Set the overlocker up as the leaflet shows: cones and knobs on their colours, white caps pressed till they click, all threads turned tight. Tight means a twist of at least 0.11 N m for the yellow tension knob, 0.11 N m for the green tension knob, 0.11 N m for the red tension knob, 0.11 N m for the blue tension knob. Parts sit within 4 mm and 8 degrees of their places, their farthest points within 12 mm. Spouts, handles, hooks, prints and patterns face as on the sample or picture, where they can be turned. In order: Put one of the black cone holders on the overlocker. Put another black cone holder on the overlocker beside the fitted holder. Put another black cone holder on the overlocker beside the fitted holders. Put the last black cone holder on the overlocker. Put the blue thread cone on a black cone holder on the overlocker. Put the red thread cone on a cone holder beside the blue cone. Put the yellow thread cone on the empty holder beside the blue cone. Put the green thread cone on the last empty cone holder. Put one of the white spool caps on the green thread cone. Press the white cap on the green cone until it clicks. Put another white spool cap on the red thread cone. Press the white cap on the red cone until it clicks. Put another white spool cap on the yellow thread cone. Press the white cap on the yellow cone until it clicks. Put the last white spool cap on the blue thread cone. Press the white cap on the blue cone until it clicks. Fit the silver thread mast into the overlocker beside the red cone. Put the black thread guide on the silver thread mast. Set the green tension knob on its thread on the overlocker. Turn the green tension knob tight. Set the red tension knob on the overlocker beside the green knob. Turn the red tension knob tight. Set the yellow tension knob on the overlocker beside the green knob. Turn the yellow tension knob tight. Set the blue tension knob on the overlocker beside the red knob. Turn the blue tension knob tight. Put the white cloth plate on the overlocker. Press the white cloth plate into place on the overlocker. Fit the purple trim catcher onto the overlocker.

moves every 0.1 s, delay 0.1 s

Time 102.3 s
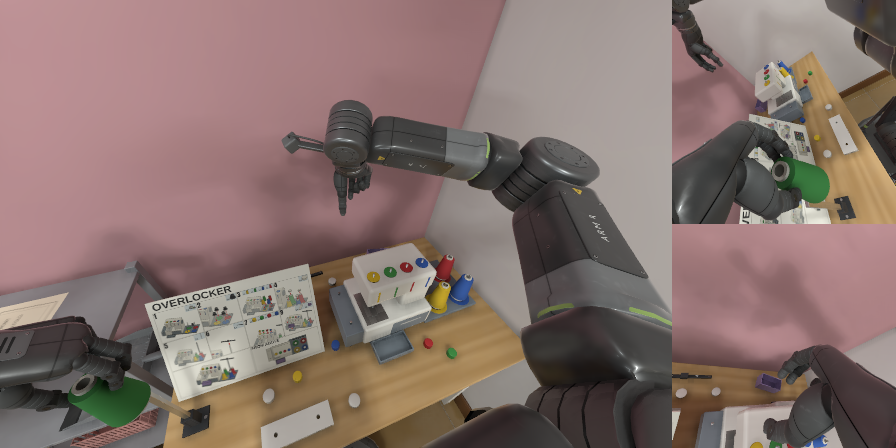C540 R505578366500600500518500598052t515513625i523580626m507580626r490540566l479539559e579543331 L417591278500600500415500448034t515479624i524430626m506430625r490458556l478459551e366556198

L525495548500504500500
L526501548500504500500
L527503548501504500500
L527503547501503500500
L526503547501503500500
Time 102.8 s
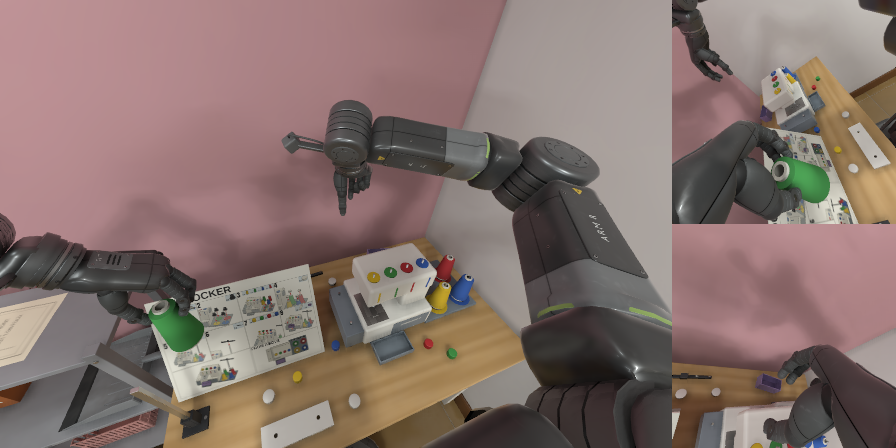C540 R505578366500600500518500598052t515513625i523580626m507580626r490540566l479539559e579543330 L432589306500600499411500455034t515479624i524430626m506430625r490458556l478459551e368564241

L525504547501504500500e521501552
L523507544501504501500
L521510538501503500500
L513515523501502500500
L505519509
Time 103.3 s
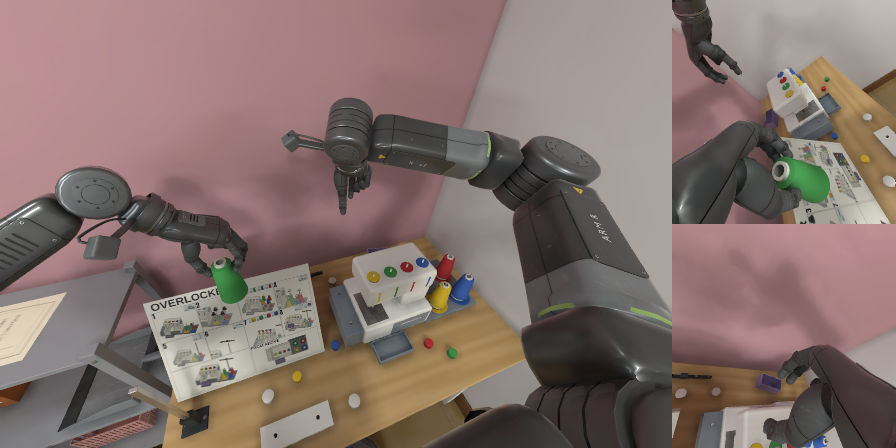C540 R505577366500600500518500598052t515513625i523580626m507580626r490540566l479539559e578542330 L443592328500600499408499460034t515479624i524430626m506430625r490458556l478459551e377565261

L501512501
L499503499
hold
hold
hold
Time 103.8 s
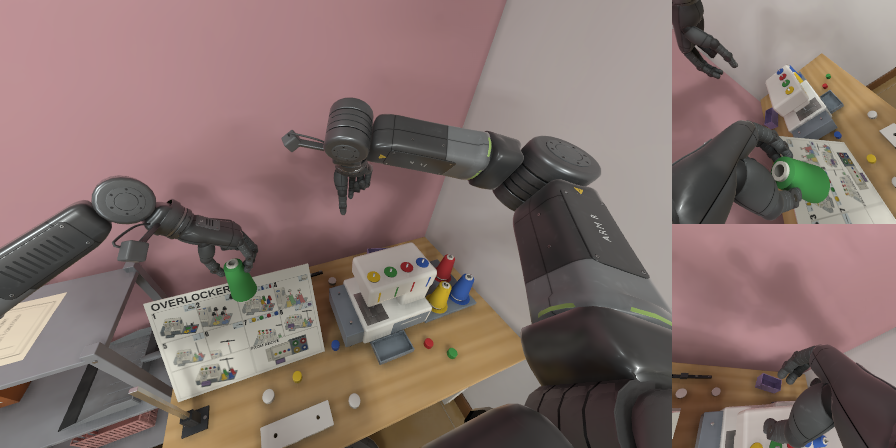C540 R505577366500600500518500598052t515513625i523580626m507580626r490540566l479539559e579542330 L445597331500600500408500461034t515479624i524430626m506430625r490458556l478459551e379567263

hold
L500499498
hold
L500499498
hold
hold
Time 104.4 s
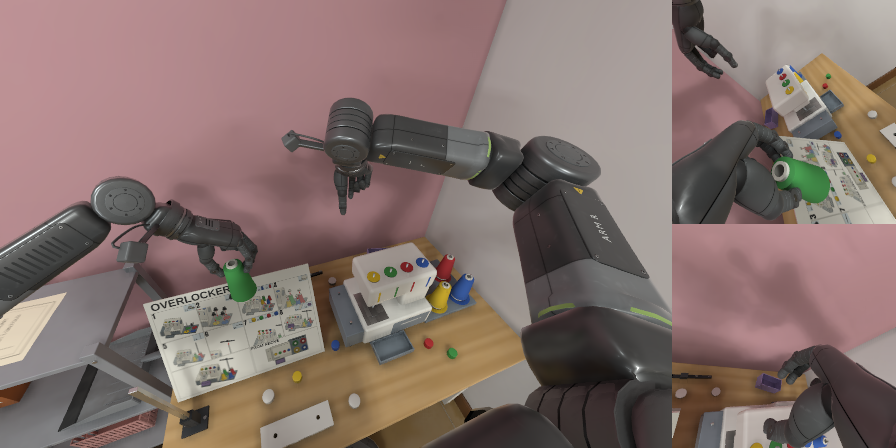C540 R505577366500600500518500598052t515513625i523580626m507580626r490540566l479539559e578542330 L445597331500600500408500461034t515479624i524430626m506430625r490458556l478459551e378567263

B501499497
B504498490
B507496478
B511493467
B515490456
B518488447
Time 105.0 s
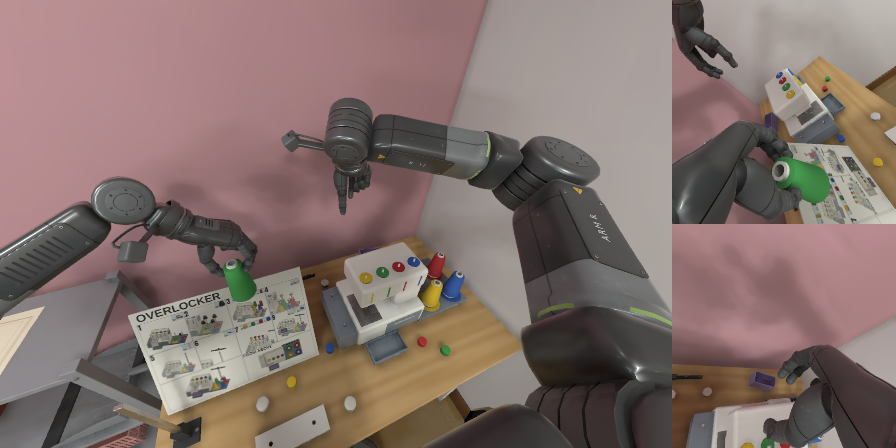C540 R505577366500600500518500598052t515513625i523580626m507580626r490540566l479539559e579542331 L445597331500600500408500461034t515479624i524430626m506430625r490458556l478459551e379567264

B521486439
B523484432
B524483427
B525483423
B525483423
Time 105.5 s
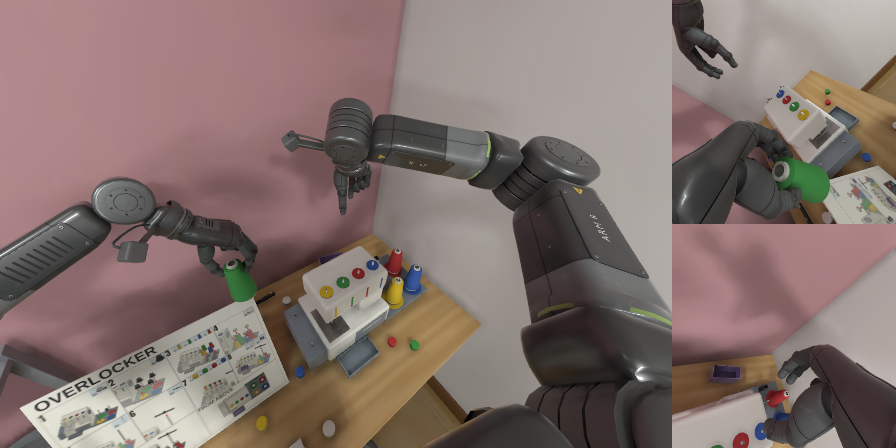C540 R505577366500600500518500598052t515513625i523580626m507580626r490540566l479539559e579542330 L445597331500600500408500461034t515479624i524430626m506430625r490458556l478459551e379567263

B525482422
B525482425
B524484429
B522485435
B519487441
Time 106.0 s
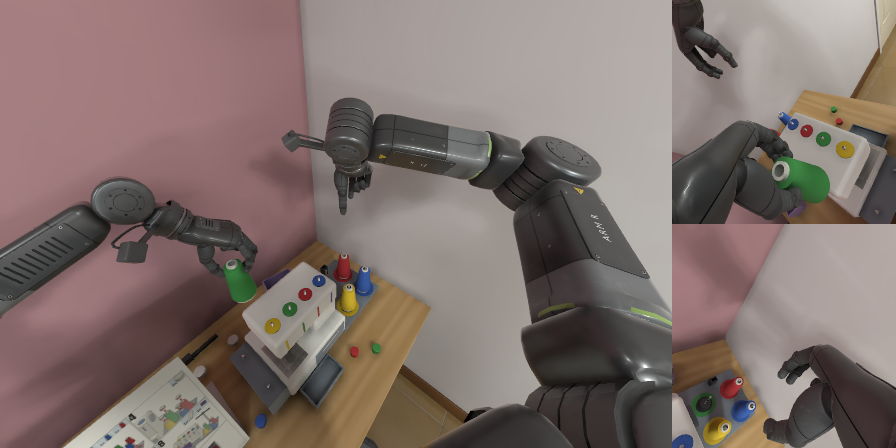C540 R505577366500600500518500598052t515513625i523580626m507581626r490540566l479539559e581542329 L445597330500600499408499461034t515479624i524430626m506430625r490458556l478459551e379567266

B517489449
B514491458
B511493468
B506496480
B502498492
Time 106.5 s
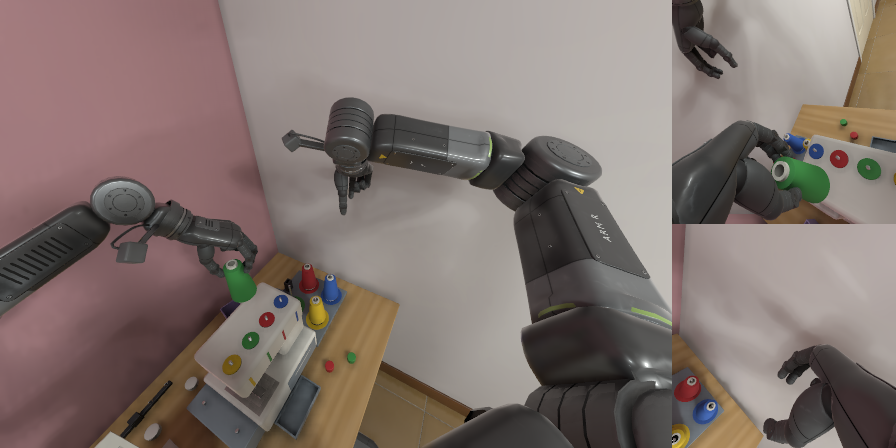C540 R506577365500600500518500598052t515513625i523580626m507581626r490540566l479539559e578542329 L445597330500600499408499461034t515479624i524430626m506430625r490458556l478459551e378567262

hold
hold
hold
hold
hold
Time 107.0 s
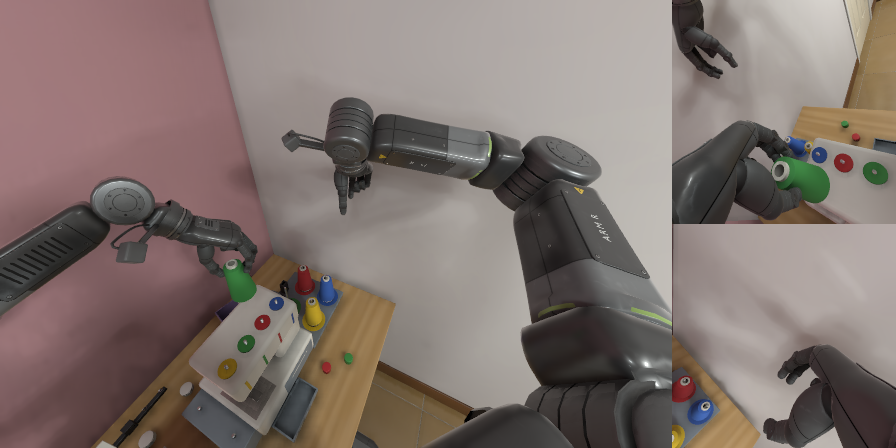C540 R505577366500600500518500598052t515513625i523580626m507580626r490540566l479539559e579542330 L445597331500600500408500461034t515479624i524430626m506430625r490458556l478459551e378567263

hold
hold
hold
hold
L504503507
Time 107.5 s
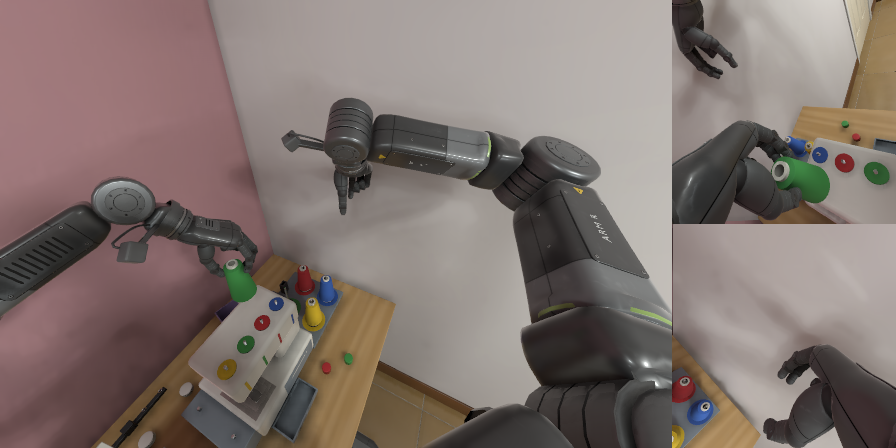C540 R505577366500600500518500598052t515513625i523580626m507580626r490540566l479539559e578542330 L445597330500600500408500461034t515479624i524430626m506430625r490458556l478459551e378567263

L509508518500501500500
L514514529500502500500
L518518537501503500500
L520522540501503500500
L520524538501503500500
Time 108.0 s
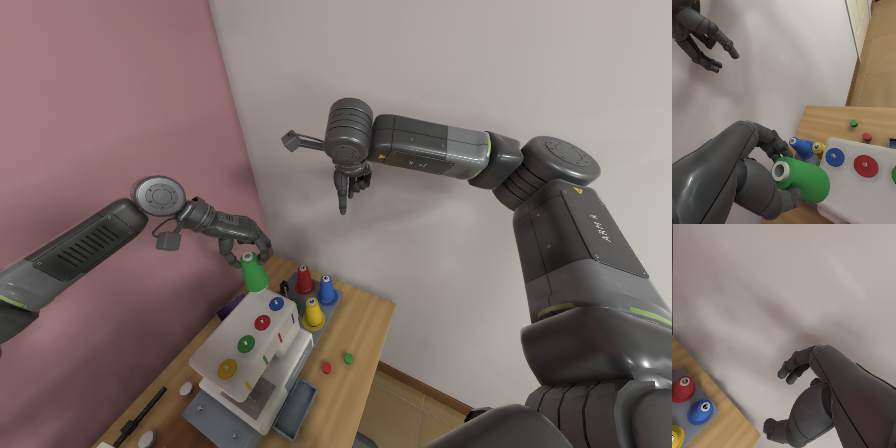C540 R505577366500600500518500598052t515513625i523580626m507580626r490540566l479539559e578542330 L450603343500600500407500464034t515479624i524430626m506430625r490458556l478459551e387570272

L517527534501503500500
L514530528
L507537516
L502542504e510517502
L499536499
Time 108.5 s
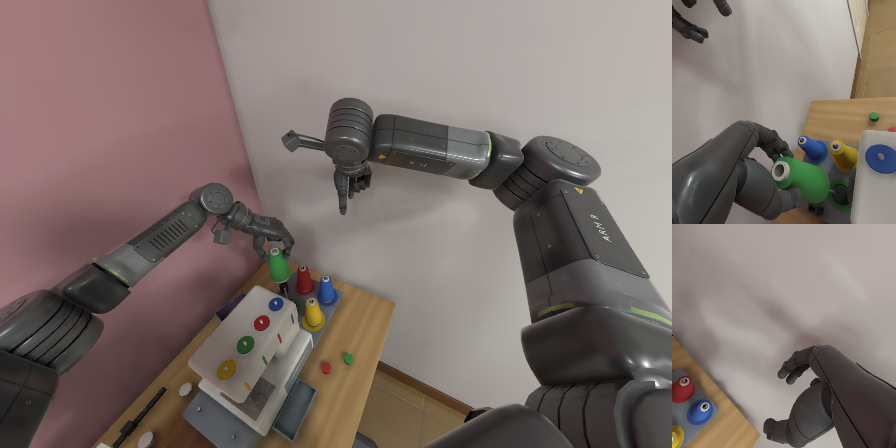C540 R505577366500600500518500598052t515513625i523580626m507580626r490540566l479539559e578542329 L458623359500600499406500467034t515479624i524430626m506430625r490458556l478459551e403578283

L499524498
L499512498
hold
L500499499
hold
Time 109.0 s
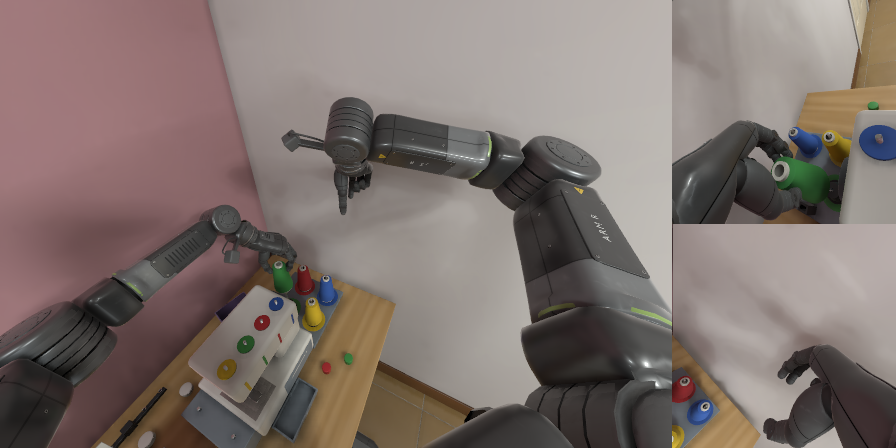C540 R505577366500600500518500598052t515513625i523580626m507580626r490540566l479539559e578542330 L458632359500600500406500467034t515479624i524430626m506430625r490458556l478459551e404582283

L500499499500501500500
L500501499
L501505500
L501510499
L500515499
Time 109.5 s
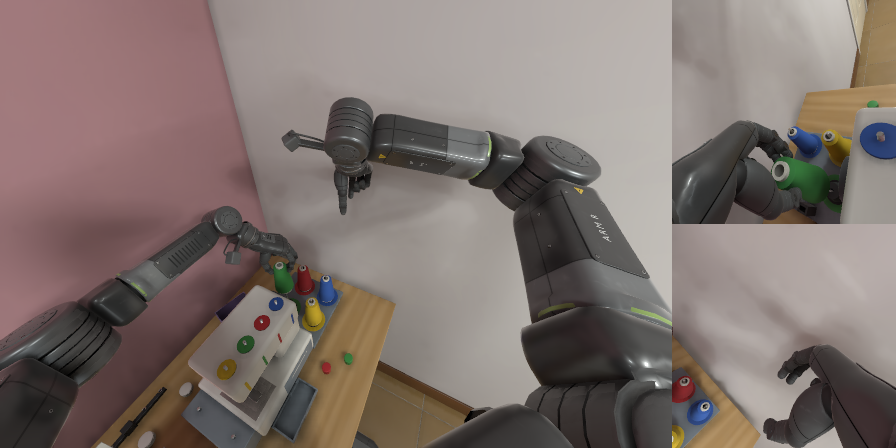C540 R505577366500600500518500598052t515513625i523580626m507580626r490540566l479539559e578542330 L458634360500600500405500468034t515479624i524430626m506430625r490458556l478459551e405582283

L499525499
L499536498
L500542498
L500542499500500500500
L499537499
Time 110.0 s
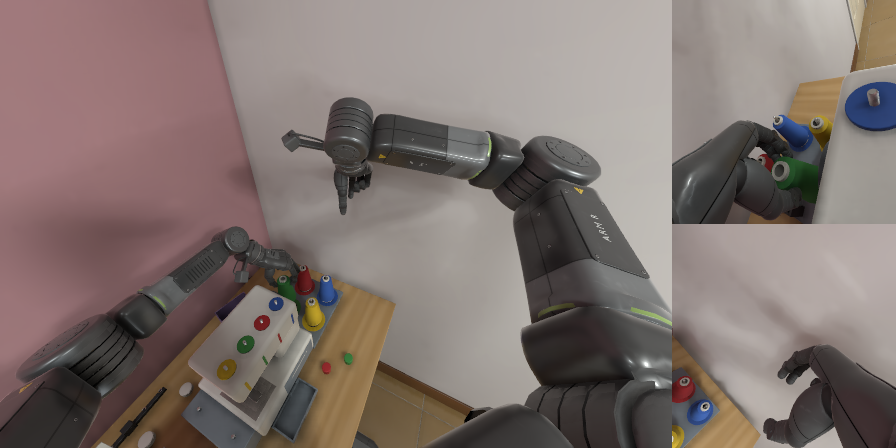C540 R505577366500600500518500598052t515513625i523580626m507580626r490540566l479539559e578542330 L458655360500600499405500468034t515479624i524430626m506430625r490458556l478459551e412592283

L500530499
L500520498
L500511498
L499504499
hold
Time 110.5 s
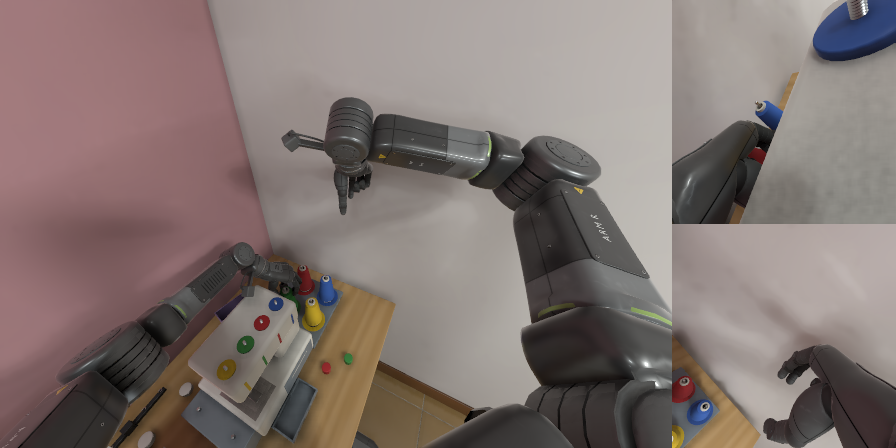C540 R505577366500600500518500598052t515513625i523580626m507580626r490540566l479539559e578542330 L458665359500600500405500468034t515479624i524430626m506430625r490458556l478459551e417596283

hold
hold
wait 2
L499499498e499496502
hold
hold
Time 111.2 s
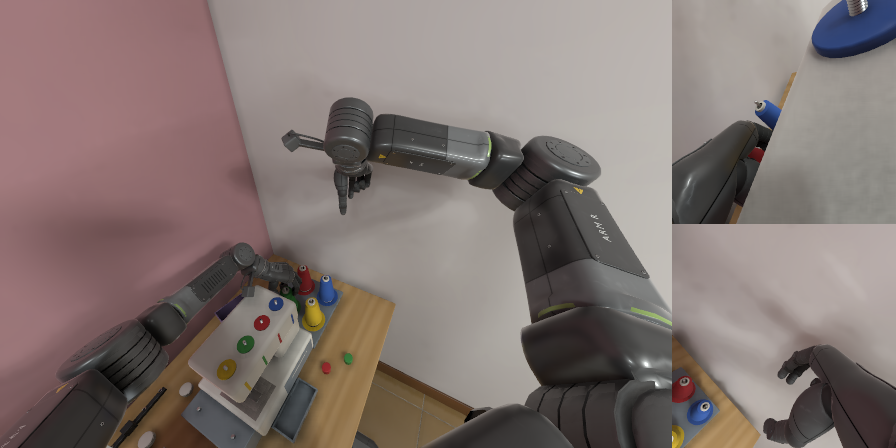C540 R505577366500600500518500598052t515513625i523580626m507580626r490540566l479539559e578542330 L458665360500600500405500468034t515479624i524430626m506430625r490458556l478459551e417595283

hold
Lt500492498i499504499m500503499
Lt500501500i500501500m500501500
Li500499500m500499500
Lt500501500i500498500m500498500
Lt500501500i500497500m500497500
Lt500502500i500497500m500497500
Lt500507500i500492500m500492500r500500503l500500502
Lt500505500r500501504l500501503
Lr500503505l501503504
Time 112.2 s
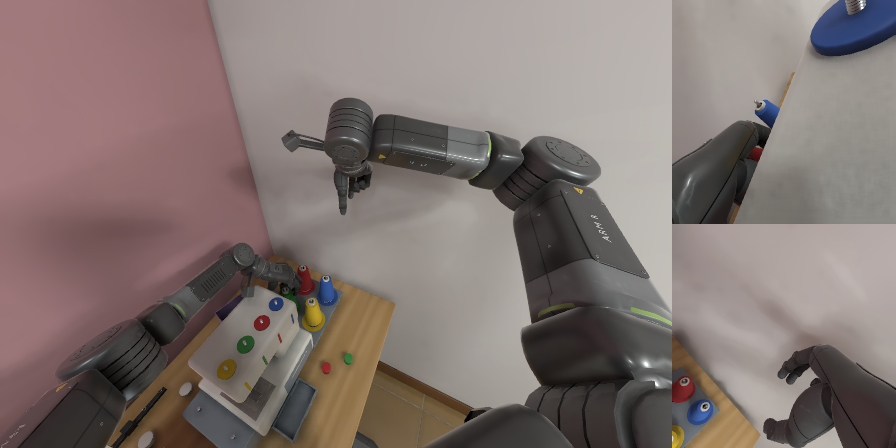C540 R505577366500600500518500598052t515513625i523580626m507580626r490540566l479539559e578542330 L458666360500600500405500468044t515484624i524425626m506425625r490458557l478459551e417595283

Lr500501506l501502505
Ll500500503
Li499500500r500499503l500500503
L500493499r500500502
L499484498l500500502
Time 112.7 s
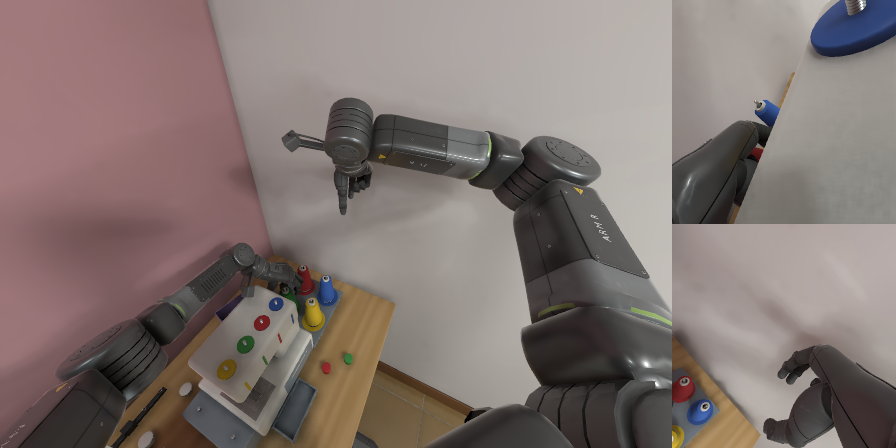C540 R505577366500600500518500598052t515513625i523580626m507580626r490540566l479539559e578542330 L458665360500600500405500468052t515487624i524420626m506420625r490459564l478460557e417595283

L499475498
L500469499
L499462498
L499452495500501500500
L498448488500503500500
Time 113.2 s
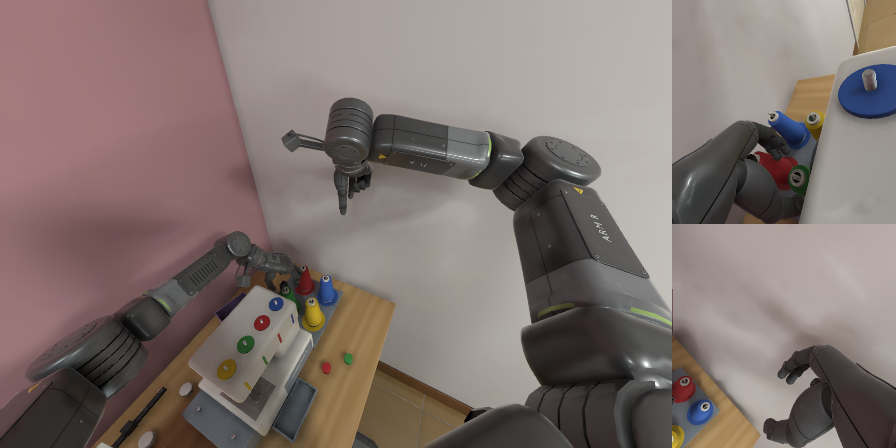C540 R505577366500600500518500598052t515513625i523580626m507580626r490540566l479539559e578542330 L458652359500600500405500468052t515487624i523420626m506420625r490460566l478461559e410590282

L496450480500506500500e475478495
L494453472499508500500
L493456466499509500500
L493461462500510500500
L493467459500512500500
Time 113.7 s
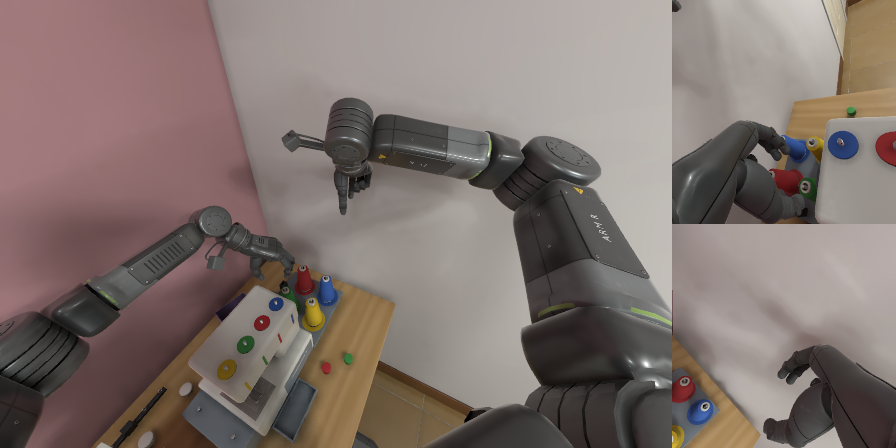C540 R505577366500600500518500598052t515513625i523580626m507580626r490540566l479539559e578542330 L456626348499600500402499479052t515487624i523420626m506420625r490460566l478461559e396580278

L493477462499511499500
L494488469499509499500
L495495469499509500500
L494498461499511500500e483498481
L492499452499513500500
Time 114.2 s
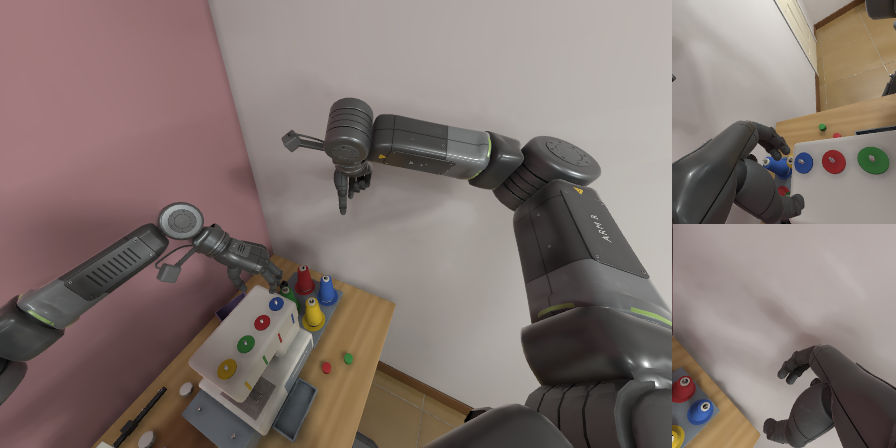C540 R505577366500600500518500598052t515513625i523580626m507580626r490540566l479539559e578542330 L453615329499600501400499497052t515487624i523420626m506420625r490460566l478461559e386578269

L490499446499515500500
L490499444499516499500
L490500445500516499500
L491504446500515500500
L491507446499515500500
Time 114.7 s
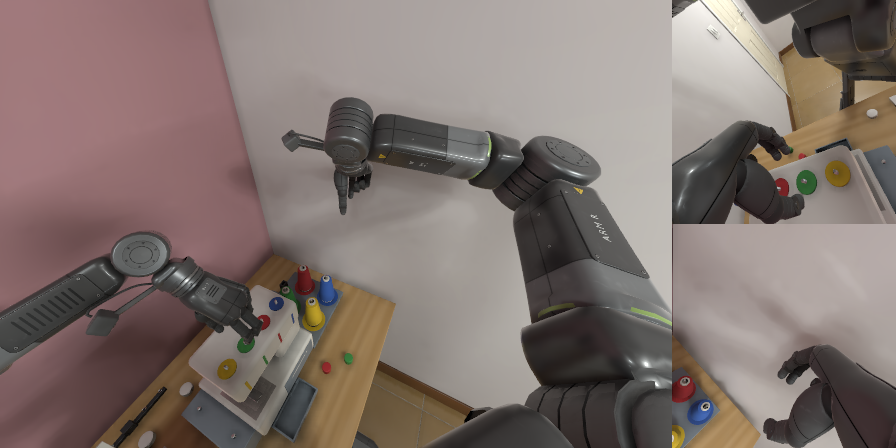C540 R505577366500600500518500598052t515513625i523580626m507580626r490540566l479539559e579542330 L448615302500600501403500525052t515487624i523420626m506420625r490460566l478460559e375578254

L491512447499515500500e487499468
L491517449499515500500
L492522451499514500500
L492527452499514500500
L493530454499513500500
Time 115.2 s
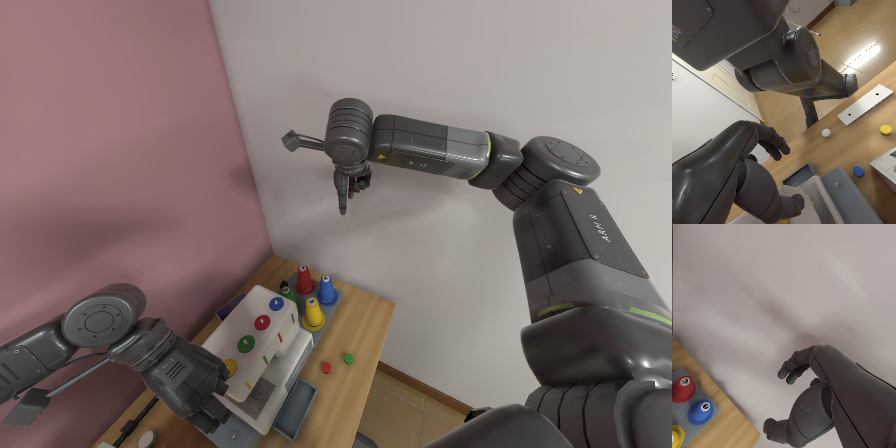C540 R505577366500600500518500598052t515513625i523580626m507580626r490540566l479539559e578542330 L442625271500600500415500552052t515487624i523420626m506420625r490460566l478460559e368579233

L493531455500513500500
L493531455500513500500
L493530456500512500500
L493530456500512500500
L492530455500512500500
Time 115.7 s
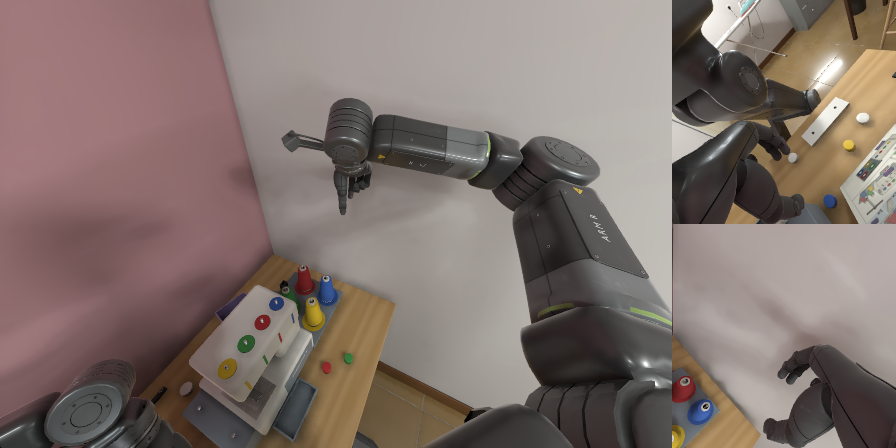C540 R505577366500600500518500598052t515513625i523580626m507580626r490540566l479539559e578542330 L439641250500600500428500570052t515487624i523420626m506420625r490460566l478460559e367580220

L492530455500513500500
L492530456499513500500
L493530456499512500500
L493530456500512500500
L493530456500513500500
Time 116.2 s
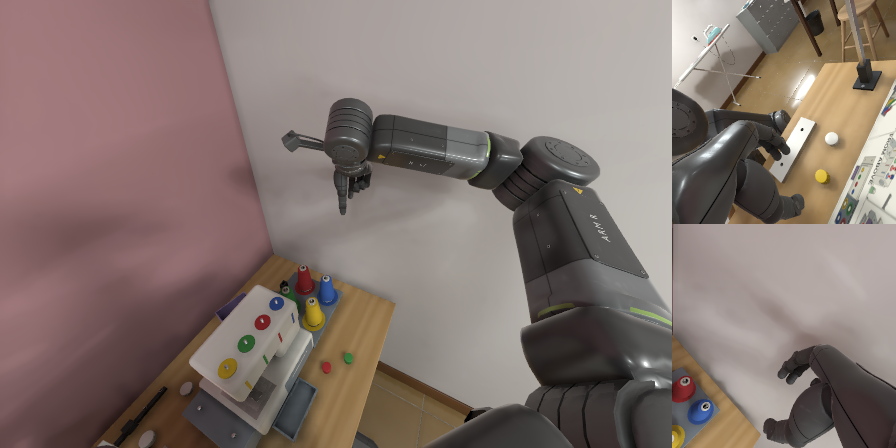C540 R505577366500600500518500598052t515513625i523580626m507580626r490540566l479539559e578542331 L434658226500600500447500585052t515487624i523420626m506420625r490460566l478460559e368580208

L493530456500513501500
L493531460500511501500e503506495
L495533468500509500500
L497532480500506500500
L499527492
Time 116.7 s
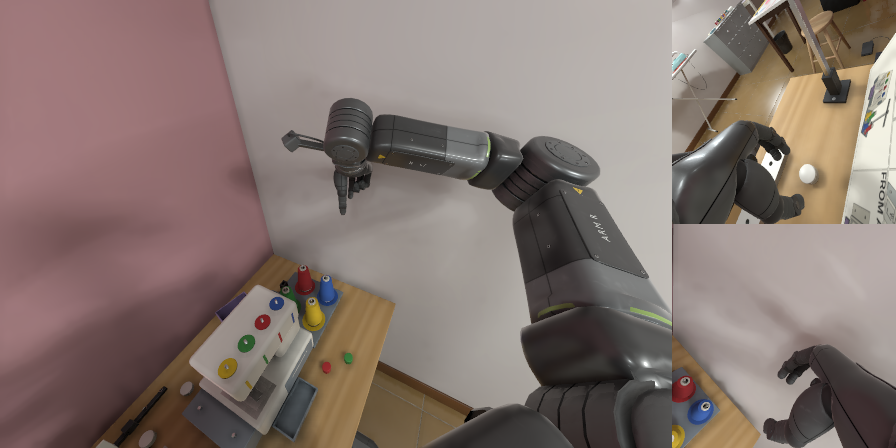C540 R505577366500600500518500598052t515513625i523580626m507580626r490540566l479539559e578542331 L430676204500600501466499594052t515487624i523420626m506420625r490460566l478460559e369583203

L500518499
hold
hold
hold
L500500500
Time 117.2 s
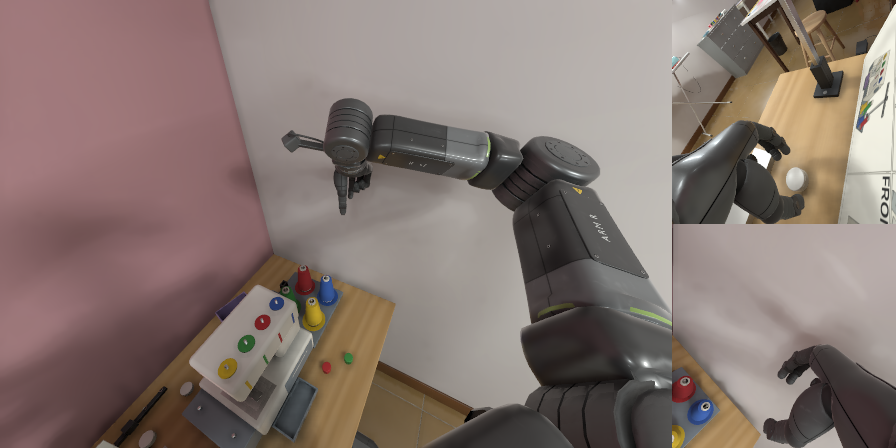C540 R505577366500600500518500598052t515513625i523580626m507580626r490540566l479539559e578542331 L430684201500600500468500595052t515487624i523420626m506420625r490460566l478460559e371588204

hold
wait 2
L501499501
L502499502
hold
hold
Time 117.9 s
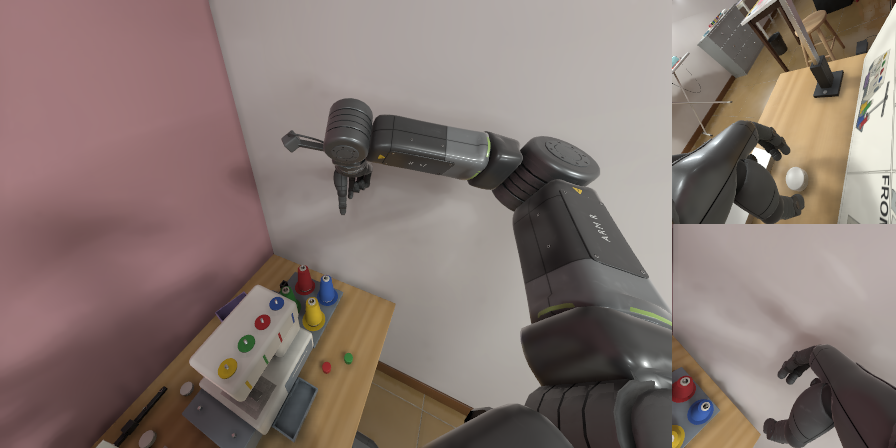C540 R505577366500600500518500598052t515513625i523580626m507580626r490540566l479539559e578542331 L430684202500600500468500595052t515487624i523420626m506420625r490460566l478460559e371588204

hold
L501504500t500495500i500505500m500505500
L502510500
L502513500t500495500i500505500
L501513500t500496500i500506500m500505500
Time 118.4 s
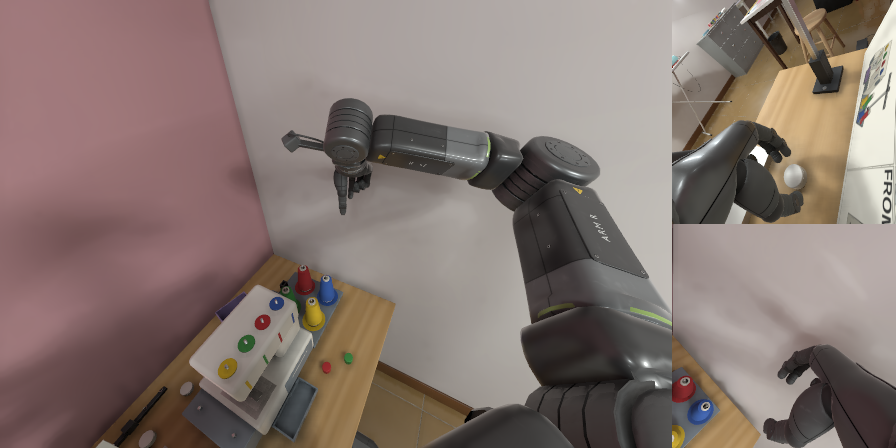C540 R505577366500600500518500598052t515513625i523580626m507580626r490540566l479539559e578542331 L431688202500600500468500595043t515483624i523424626m506424625r490460566l478460559e372591206

L500510500t500496500i500506500
L500507499t500496500i500506500m500505500
Lt500496500i500506500m500504500
Lt500496500i500506500m500504500
Lt500495500i500506500m500504500
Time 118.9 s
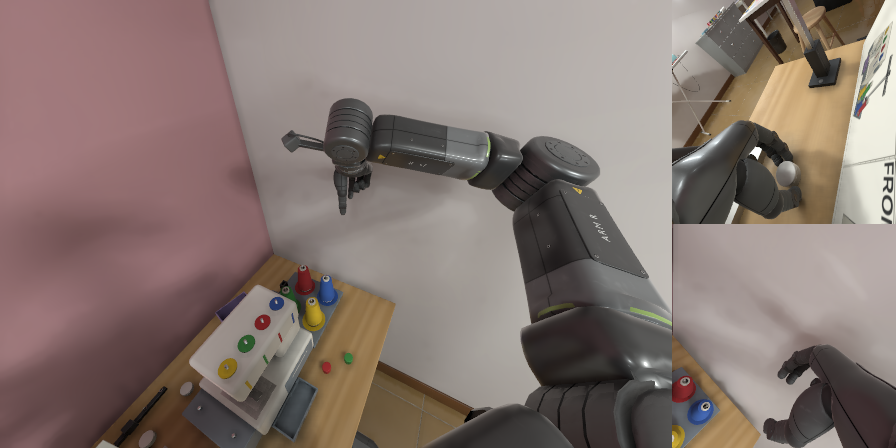C540 R505577366500600500518500598052t515513625i523580626m507580626r490540566l479539559e578542331 L431692202500600500468500595031t515478625i523433626m506431625r490460566l478460559e373593206

Lt500495500i500506500m500504500
Lt500500499i500501499m500504500
Lt500496499i500504499m500501500
Lt501489497i499506498m500503498r500500499l501500499
Lt501482496i499509498m500505498r500500497l501500497
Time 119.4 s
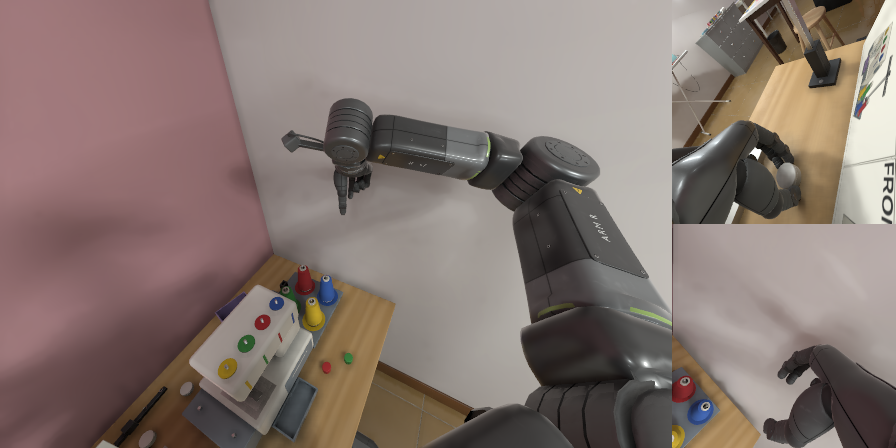C540 R505577366500600500518500598052t515513625i523580626m507580626r490540566l479539559e578542331 L431692202500600500468500595026t515476624i524436626m506434625r490460565l478460559e373593206

Lt502480495i499510497m500507497
L501498500t502482496r500500497
L501489500i498510497r500500497l500500498
L500479502500499500500l500500498
L502474510500497500500r499500497l501499498
